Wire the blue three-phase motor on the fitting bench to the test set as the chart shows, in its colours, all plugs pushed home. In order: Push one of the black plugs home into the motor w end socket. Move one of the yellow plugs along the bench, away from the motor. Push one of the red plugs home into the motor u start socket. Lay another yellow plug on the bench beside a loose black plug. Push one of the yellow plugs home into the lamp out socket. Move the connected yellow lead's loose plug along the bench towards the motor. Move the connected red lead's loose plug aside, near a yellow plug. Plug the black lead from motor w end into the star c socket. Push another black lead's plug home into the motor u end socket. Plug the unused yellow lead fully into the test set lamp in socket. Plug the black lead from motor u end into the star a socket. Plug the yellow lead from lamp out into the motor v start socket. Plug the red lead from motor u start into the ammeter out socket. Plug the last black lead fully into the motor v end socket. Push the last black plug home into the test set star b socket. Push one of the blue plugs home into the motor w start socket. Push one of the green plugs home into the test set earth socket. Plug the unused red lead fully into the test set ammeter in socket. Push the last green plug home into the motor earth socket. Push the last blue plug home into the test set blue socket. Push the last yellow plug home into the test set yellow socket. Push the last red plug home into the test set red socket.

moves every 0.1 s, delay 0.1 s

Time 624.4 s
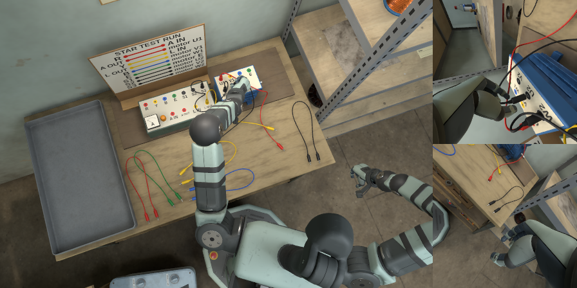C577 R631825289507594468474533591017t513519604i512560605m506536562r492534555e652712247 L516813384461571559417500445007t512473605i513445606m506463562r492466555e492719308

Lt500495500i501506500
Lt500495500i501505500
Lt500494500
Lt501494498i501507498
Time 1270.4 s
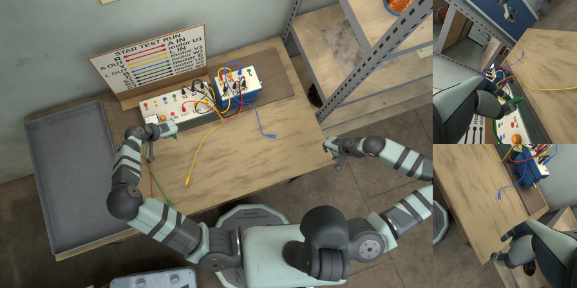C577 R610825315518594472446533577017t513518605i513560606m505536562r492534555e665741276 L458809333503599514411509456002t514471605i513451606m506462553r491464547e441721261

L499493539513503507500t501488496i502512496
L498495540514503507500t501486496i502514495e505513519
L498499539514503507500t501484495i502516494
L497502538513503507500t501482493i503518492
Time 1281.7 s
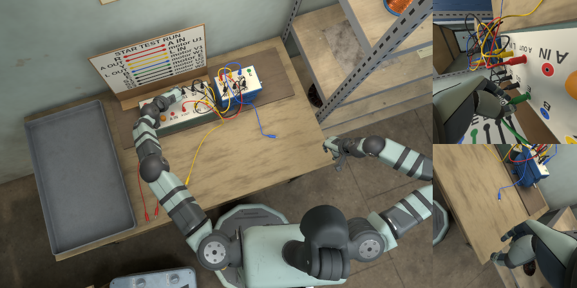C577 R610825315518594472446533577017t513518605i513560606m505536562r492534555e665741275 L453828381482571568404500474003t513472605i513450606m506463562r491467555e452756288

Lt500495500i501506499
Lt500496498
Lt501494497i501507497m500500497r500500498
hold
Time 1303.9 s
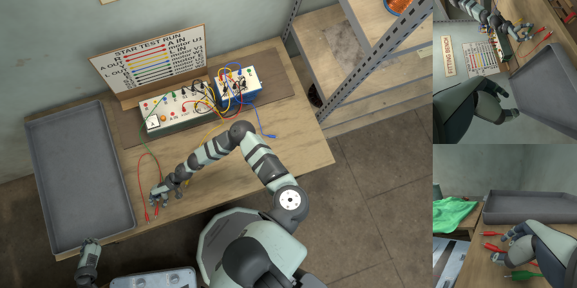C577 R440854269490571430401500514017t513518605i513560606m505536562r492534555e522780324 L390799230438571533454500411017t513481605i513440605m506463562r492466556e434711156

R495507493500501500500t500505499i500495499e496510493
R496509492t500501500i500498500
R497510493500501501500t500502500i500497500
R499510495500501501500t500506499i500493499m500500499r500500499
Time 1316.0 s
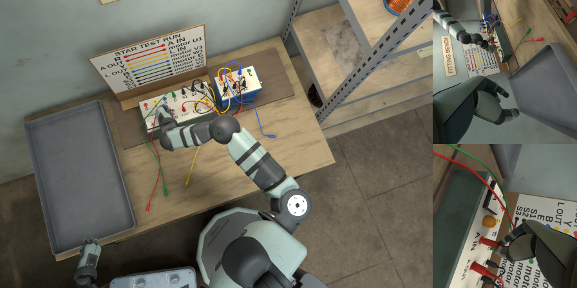C577 R452829361535571562413500550000t512532604i514545606m506536560r492534553e507747317 L390799230438571533454500411017t513481605i513440605m506463562r492466556e434711156

Rr500500498
Rm500500497r500500498
Rt501508498i501490497r500500498
Rt500510497i501489496m500500498r500500498
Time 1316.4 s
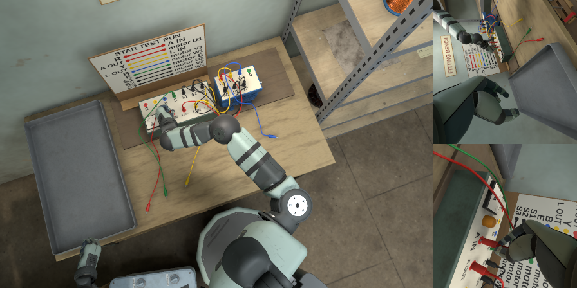C577 R452829361535571562413500550000t513531605i514545606m506536556r492534551e507747317 L390799230438571533454500411017t513481605i513440605m506463562r492466556e434711156

Rt501512496i502487495m500501498r500500498
Rt501514495i503485494r500501498
R503501501t502516494i503484493
R503503501m500501499r500501499
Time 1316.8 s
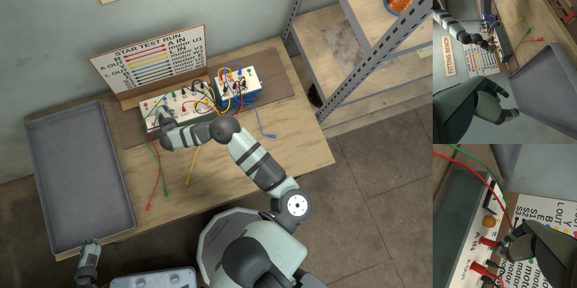C577 R452829361535571562413500550000t512531605i514543606m506537554r492535548e507747317 L390799230438571533454500411017t513481605i513440605m506463562r492466556e434711156

R503505501t502514495i503486494r500501499
R503507500t502515494i503485493
R504510500r500501499
R504512500
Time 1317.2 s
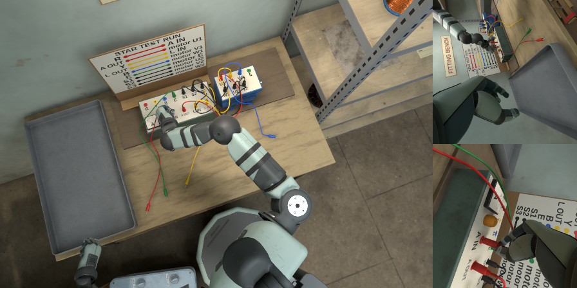C577 R453829362535570562413499550000t512532604i514544605m506538553r492536547e507747317 L390799230438571533454500411017t513481605i513440605m506463562r492466556e434711156

R504512499t502514495
R504509499
R504508498
R504509498
hold
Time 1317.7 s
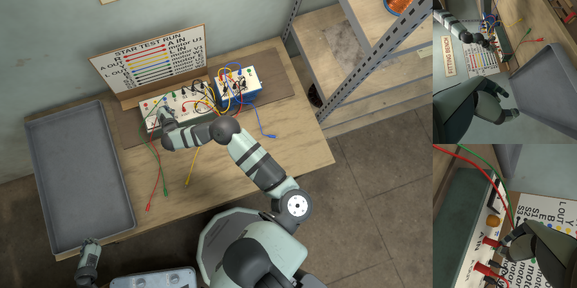C577 R453831362535570562413498550000t511533604i514544605m506538553r492536547e507748317 L390799230438571533454500411017t513481605i513440605m506463562r492466556e434711156

hold
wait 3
R503503498
R502499499i503485494
R501498500t502506497i502491496m500499502r500499502
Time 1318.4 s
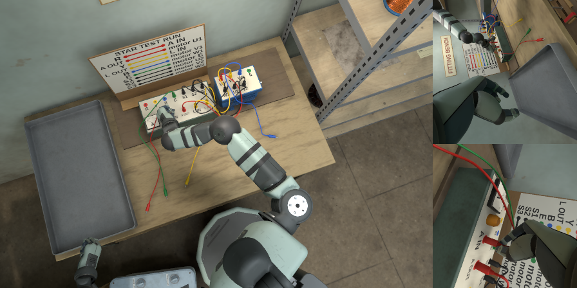C577 R453831362535570562413499550000t512534604i514544605m506538553r492536547e507748318 L390799230438571533454500411017t513481605i513440605m506463562r492466556e434711156

Rt501496500i500504500m500500505r500499504
Rt501489501i499512500m500499508r500497506
Rt500489501i498514500m500499507r500498507
Rt500491501i498512500m499500503r500499505
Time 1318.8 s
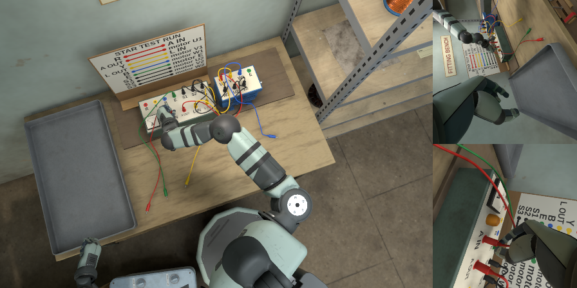C577 R453830362535571561413500550003t513528604i514550605m506537559r492534552e507747318 L390799230438571533454500411017t513481605i513440605m506463562r492466556e434711156

Rt500496500i499505500m499500504
Rt500499500i500501500m499500504
Rt500499500i501500500
R500499496t500496500i500503500
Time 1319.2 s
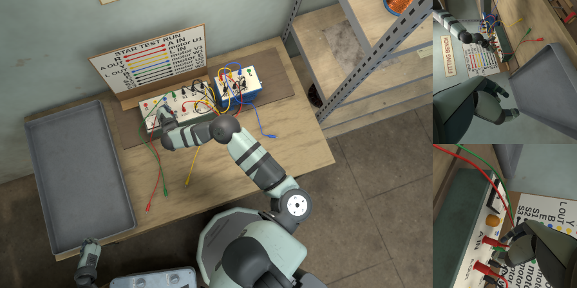C577 R453830362535571561413500550012t513522604i513557605m505536564r492534555e507747318 L390799230438571533454500411017t513481605i513440605m506463562r492466556e434711156

R498498492
R495496488m500500499
R493493485
R492486483
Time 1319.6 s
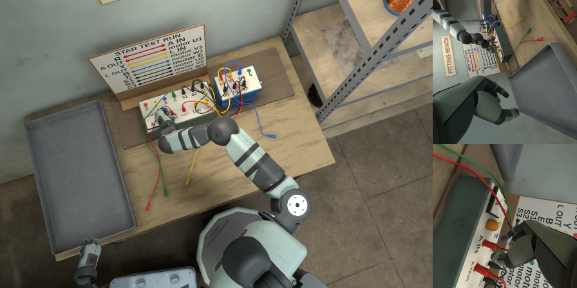C577 R451829358535571561413500550017t513519604i513560605m505536564r492534556e505747316 L390799230438571533454500411017t513481605i513440605m506463562r492466556e434711156

R493480484m501500499
R496485490
Rm500500499
hold
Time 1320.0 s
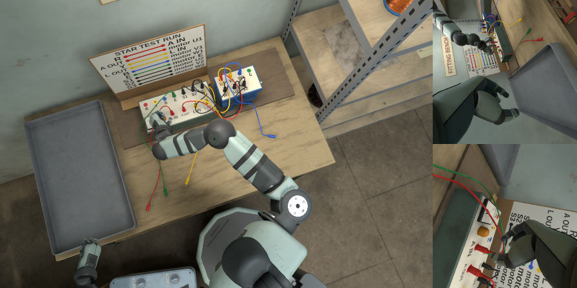C577 R448823352535571561413500550017t513518604i513560605m506536563r492534556e503744313 L390799230438571533454500411017t513481605i513440605m506463562r492466556e434711156

hold
hold
hold
R503490498e503497502 L502500492499499497500
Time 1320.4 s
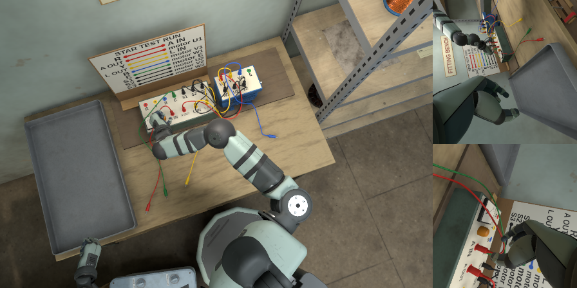C577 R448824353535571561413500550017t513518604i513560605m505536563r492534556e503744313 L390799230438571533454500411017t513481605i513440605m506463562r492466556e434711156

R505480496499499500500e507490505 L504500484498499493500
R512472489494498500500 L506501476497498489500
R521471481489497499500 L507502470495497485500e507493498
R529477476486497499500 L508503466495497484500e506490507
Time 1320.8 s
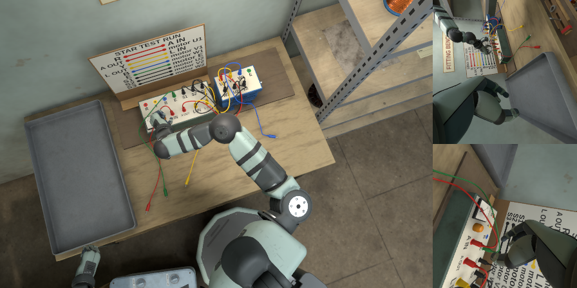C577 R451815349534574558412503548017t513518604i513560605m505536563r492534556e507738316 L391800222447580529456503410017t513481605i513440605m506463562r492466556e436710153

R533486475484497499500 L508503467495497484500e503490513
R536494475484496499500 L508504468495497484500e500493514
R538499476483496499500 L509504468494497483500e498496513
R539502477483496498500 L510504468494497483500e496499512
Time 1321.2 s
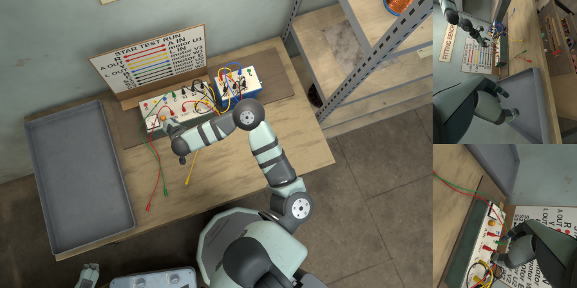C577 R465810338532585542410514540017t513518604i513560605m505536563r492534556e523729323 L395802207467592520462506408017t513481605i513440605m506463562r492466556e438705157

R540505478484496498500 L511504467495497484500e494502509
R540508480484496499500 L512505467495497484500e495505501
R540510481483496499500 L512504468495497484500
R540512484483496499500 L513504469495497484500
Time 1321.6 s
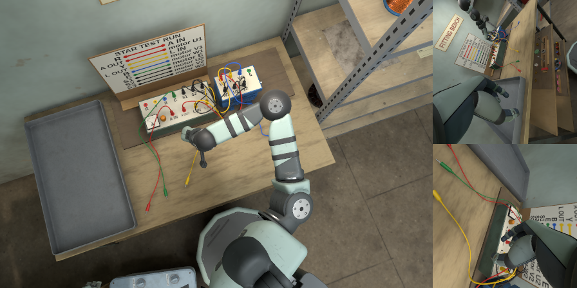C577 R482812328531592522408524530017t513518604i513560605m505536563r492534556e542730330 L400804193491599511468508406017t513481605i513440605m506463562r492466556e437706160

R539515486484496499500 L514505469495496484500
R534517489486497499500 L514505470495496484500
R529519491487497499500 L515505470495497484500
R520518494489497499500 L515505470495497484500
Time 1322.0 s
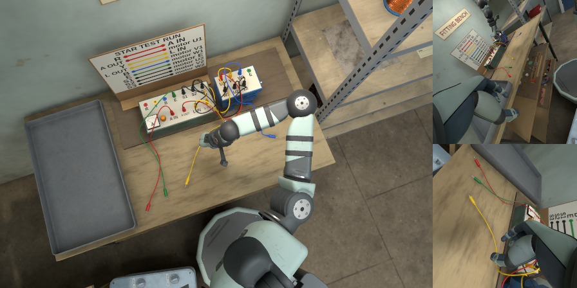C577 R498819321532595502407531518017t513518604i513560605m505536563r492534556e562737333 L407806179515599504475508404017t513481605i513440605m506463562r492466556e436709155

R511515497493498499500 L516505470495497484500
R505509499 L515505473495498485500
R502503500499500500500 L514505476496498487500
L512503482497498490500
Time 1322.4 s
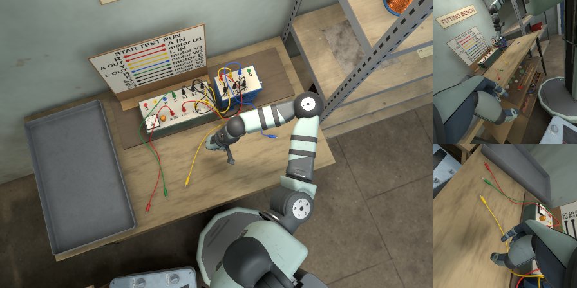C577 R502825320533594495407533513017t513518604i513560605m505536563r492534556e569742334 L414808166537593498480506402017t513481605i513440605m506463562r492466556e435714149

L509501487497498493500
L506500493498499496500
L503500498
hold
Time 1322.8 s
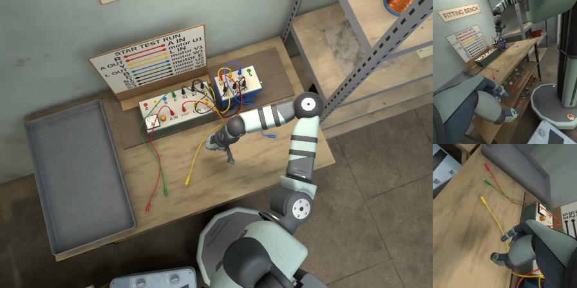C577 R502825320533594494407533513017t513518604i513560605m505536563r492534556e569743334 L417809161546589497483505402017t513481605i513440605m506463562r492466556e434717147

hold
hold
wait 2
L501500501
hold
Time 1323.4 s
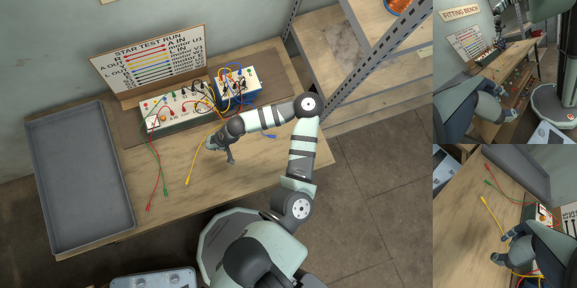C577 R502825320533594494407533513017t513518604i513560605m505536563r492534556e569742334 L417809162546589496483505402017t513481605i513440605m506463562r492466556e434717147

L501500500
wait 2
B500500498
B500499492
B500499484
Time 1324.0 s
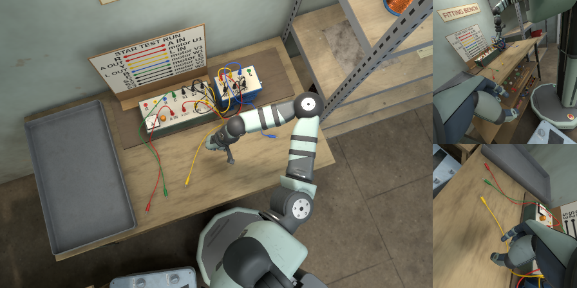C577 R502825320533594494407533513017t513518604i513560605m505536563r492534556e569742334 L417809162546589496483505402017t513481605i513440605m506463562r492466556e434717147

B500498476
B500498468
B500497460
B500496452
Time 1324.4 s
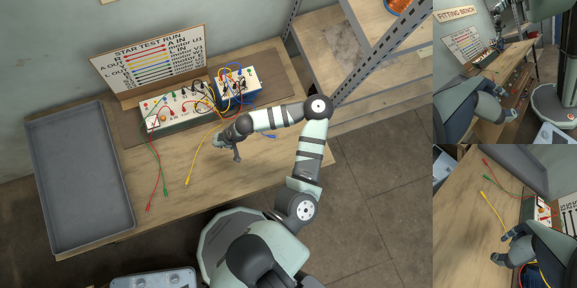C577 R510825323532594492408533520017t513518604i513560605m505536563r492534556e578742332 L414810171546589493476505403017t513481605i513440605m506463562r492466556e430717155

B500496446
B500496439
B500495435
B500495429
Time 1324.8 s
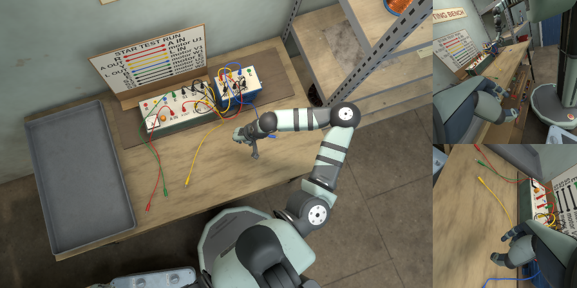C577 R530825327530594487412533535017t513518604i513560605m505536563r492534556e598743324 L411809192544589486461505408017t513481605i513440605m506463562r492466556e424717174

B500495425
B500494422
B500494421
B500494419
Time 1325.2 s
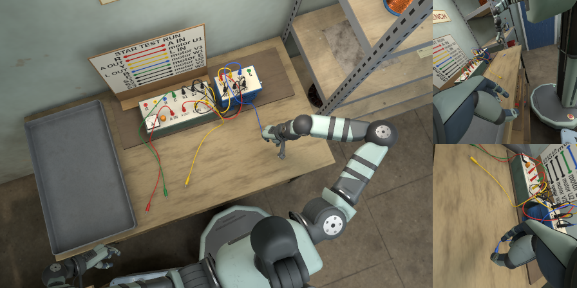C577 R558825326527594480422533553017t513518604i513560605m505536563r492534556e624743309 L412810223540589476441505420017t513481605i513440605m506463562r492466556e420717202

B500494419
B500494418
B500494420
B500494423
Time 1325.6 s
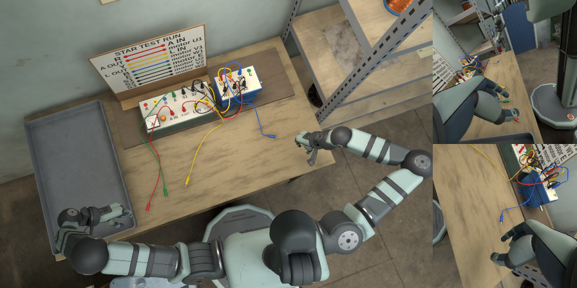C577 R588825319521594474438533571017t513518604i513560605m505536563r492534556e648743286 L421809255532589467423505437017t513481605i513440605m506463562r492466556e423717233

B499494426
B499495429
B500496435
B500496439
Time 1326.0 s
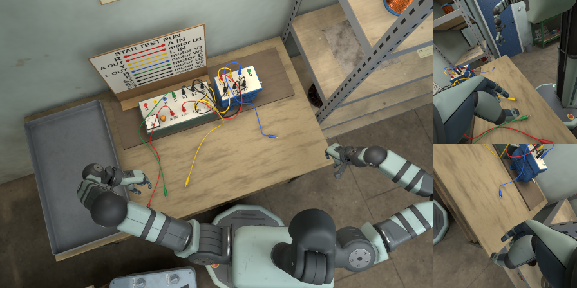C577 R613825306514594470456533583017t513518604i513560605m505536563r492534556e664743260 L436809281524589461410505456017t513481605i513440605m506463562r492466556e433717259

B500496445
B500496452
B500497459
B500498467
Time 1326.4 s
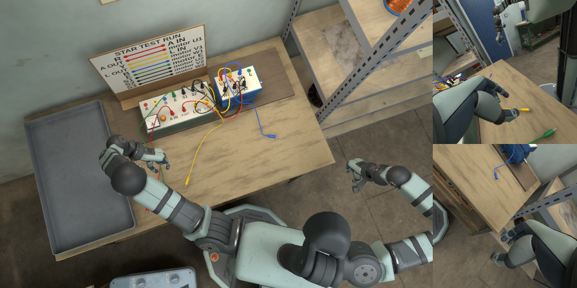C577 R630825292509594468471533590017t513518604i513560605m505536563r492534556e672743238 L450809299517589457404505472017t513481605i513440605m506463562r492466556e444717277

B500498475
B500498484
B500499491
hold
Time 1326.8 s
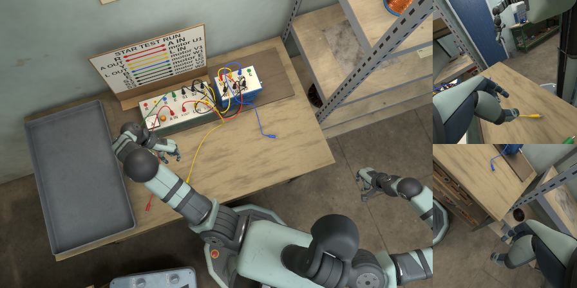C577 R637825285507594468478533592017t513518604i513560605m505536563r492534556e674743228 L458809306513589456402505480017t513481605i513440605m506463562r492466556e451717285

hold
L498500498
L493500491498500500500
L487503483496500500500
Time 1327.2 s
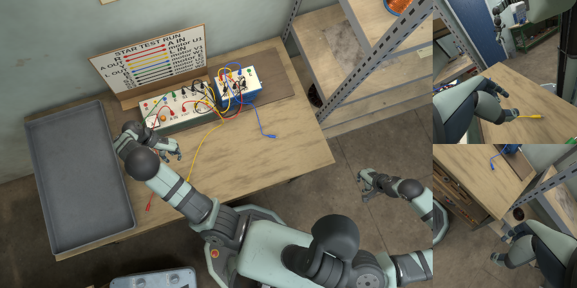C577 R637825285506594467478533592017t513518604i513560605m505536563r492534556e674743227 L459810306513589456402505480017t513481605i513440605m506463562r492466556e451717285

L481516476494500500500
L477531472492499499500
L477541475491499499500
L480547479491499500500
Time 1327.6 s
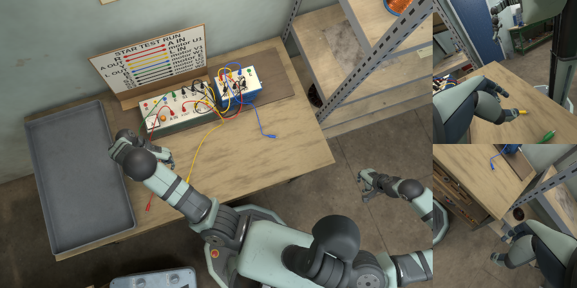C577 R637825285506594468478533592017t513518604i513560605m505536563r492534556e674743227 L451816297514584448402504479017t513481605i513440605m506463562r492466556e447724286

L485551484491500500500
L490549488492500500500
L494543491493500500500
L497534493495500500500
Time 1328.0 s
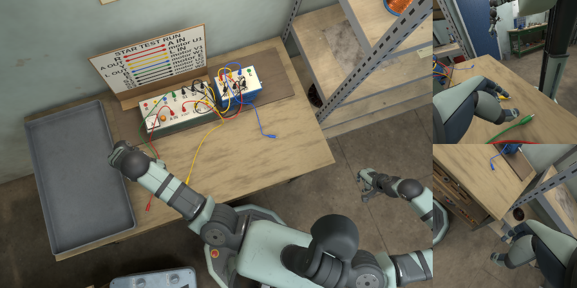C577 R637825285507594467478533592017t513518604i513560605m505536563r492534556e674743227 L444838289515576437402502478017t513481605i513440605m506463562r492466556e441745288

L499530495496500500500
L500526498497500500500
L500520499498499500500
L501510499
